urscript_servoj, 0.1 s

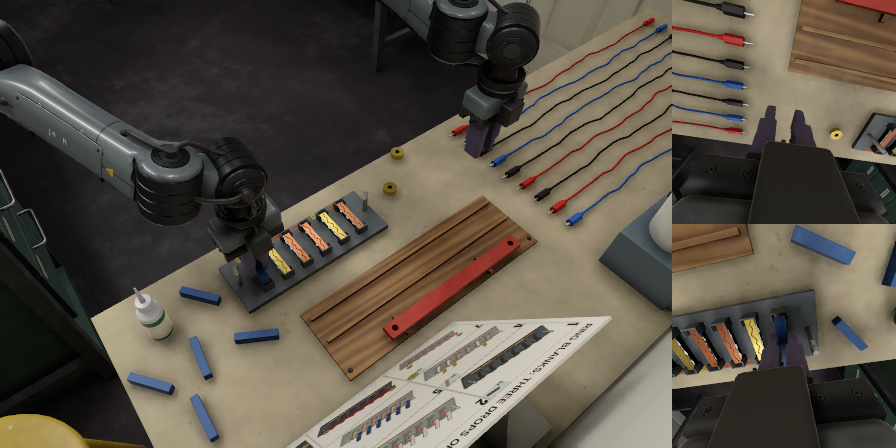R joints 3 15 -36 87 -58 -73 85, 312 -89 47, 0 0 -100, 15 -99 0, 11. L joints -16 -3 10 106 37 -90 -38, 309 340 105, 0 0 -100, 15 -99 0, 22. Torso joints 757. Base. Camera 747 -177 710, -53 28 -80, 47 88 0
servoj([0.0570, 0.2578, -0.6336, 1.5247, -1.0038, -1.2809, 1.4786]) # right
rq_move(225) # right
servoj([-0.2793, -0.0526, 0.1677, 1.8520, 0.6376, -1.5639, -0.6648]) # left
rq_move(196) # left
set_torso([0.757])
set_base([0.000, 0.000, 0.0000])

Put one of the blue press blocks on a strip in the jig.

servoj([0.0640, 0.2665, -0.6538, 1.5147, -0.9782, -1.2648, 1.4702]) # right
rq_move(255) # right
set_base([0.000, 0.000, -0.0003])
